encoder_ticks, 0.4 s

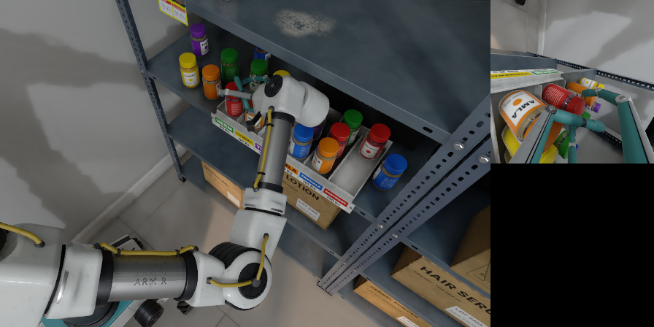R joints 46 37 -33 91 96 -75 -38, 658 -86 881, 11 82 -56, 33 50 80, 83, tips 0 54 154, 25 15 199, -53 30 200. Torso joints 316. Base. Camera 183 -520 1573, 40 33 -85, 63 -77 0
2576,2472,1675,3078,3143,1194,1618,83,0,54,154,25,15,199,-53,30,200,316,0,0,2048

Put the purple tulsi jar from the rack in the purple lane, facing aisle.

2565,2461,1666,3131,3092,1249,1705,83,0,54,154,25,15,199,-53,30,200,316,0,0,2048
